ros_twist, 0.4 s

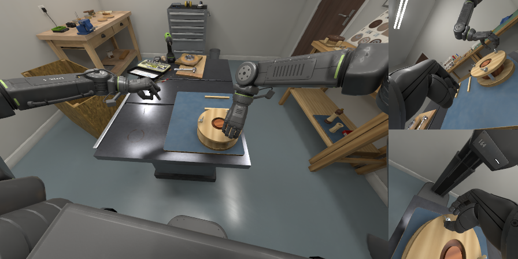R 455 -81 126, 10 -2 -99, -97 21 -11, 22, tips 12 22 105, 18 56 105, 4 57 105, -11 57 102, -23 58 91. L 528 238 185, 24 -52 -82, -35 74 -57, 0, tips 17 -37 67, 15 -40 105, 5 -37 62, -8 -34 56, -19 -33 50. Base. Camera 129 16 515, 62 11 -78, 18 -98 0

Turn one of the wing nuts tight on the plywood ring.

right_twist: {linear: {x: -0.004, y: -0.001, z: -0.035}, angular: {x: -0.01, y: 0.00, z: -0.24}}
right_gripper: {position: 0.010}
right_thumb: {thumb_x: 0.000, thumb_y: 0.014, thumb_z: 0.000}
right_index: {index_x: 0.000, index_y: -0.013, index_z: 0.000}
right_middle: {middle_x: 0.000, middle_y: -0.014, middle_z: 0.000}
right_ring: {ring_x: 0.000, ring_y: -0.016, ring_z: 0.000}
right_little: {little_x: 0.000, little_y: -0.012, little_z: 0.000}
left_twist: {linear: {x: 0.000, y: 0.000, z: 0.000}, angular: {x: 0.00, y: 0.00, z: 0.00}}
left_gripper: {position: 0.000}
left_thumb: {thumb_x: 0.000, thumb_y: 0.000, thumb_z: 0.000}
left_index: {index_x: 0.000, index_y: 0.000, index_z: 0.000}
left_middle: {middle_x: 0.000, middle_y: 0.000, middle_z: 0.000}
left_ring: {ring_x: 0.000, ring_y: 0.000, ring_z: 0.000}
left_little: {little_x: 0.000, little_y: 0.000, little_z: 0.000}
cmd_vel: {linear: {x: 0.000, y: 0.000}, angular: {z: 0.000}}
